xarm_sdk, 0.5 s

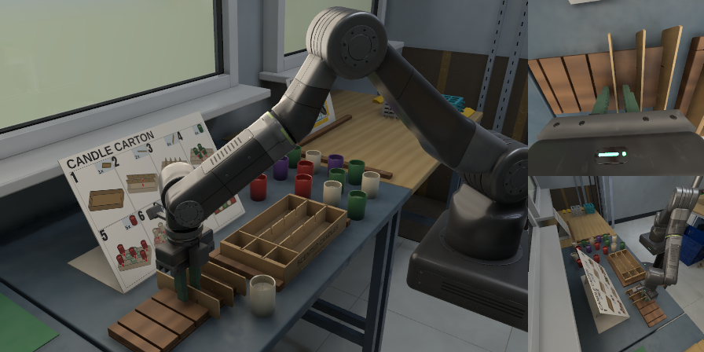R 493 447 41, 0 0 -100, 1 -100 0, 24. Base. Camera -53 966 625, 53 -74 -41, -81 -58 1
arm.set_servo_cartesian([493.1, 447.1, 40.5, 180.0, 0.0, 0.3])
arm.set_gripper_position(187)
base.move(0.0, 0.0, 0.0)

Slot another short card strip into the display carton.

arm.set_servo_cartesian([493.3, 447.3, 40.7, 180.0, 0.0, 0.3])
arm.set_gripper_position(0)
base.move(-0.1, -0.2, 0.0)
